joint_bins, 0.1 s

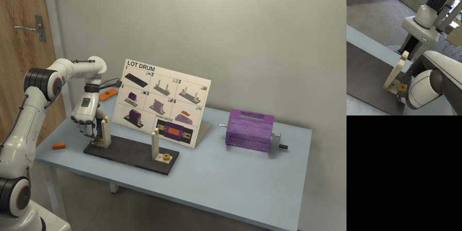R joints -20 50 66 -46 125 147, 590 155 46, 5 -13 -99, -97 -23 -2, 10, tips 19 44 176, 23 87 177, 9 64 89, -15 61 80, -31 60 72. Torso joints 414. Base. Camera -356 -853 1116, 68 45 -58, 56 -83 1

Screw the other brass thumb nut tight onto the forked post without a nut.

130 129 126 131 130 133 0 128 128 128 128 128 128 128 128 128 128 128 128 128 128 128 128 128 128 128
